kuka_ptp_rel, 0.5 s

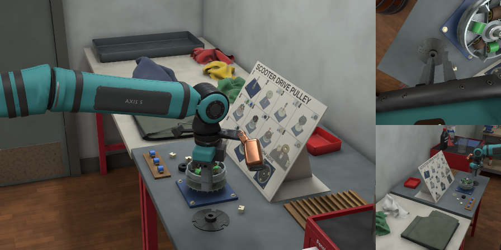R joints 14 5 99 0 76 38, 680 -160 95, 0 0 -100, 79 61 0, 18. Base. Camera -27 -1053 786, 53 74 -42, 81 -59 -1

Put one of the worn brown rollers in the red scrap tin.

PTP_REL {A1 -8.57, A2 2.17, A3 -4.95, A4 -0.19, A5 2.56, A6 6.09}
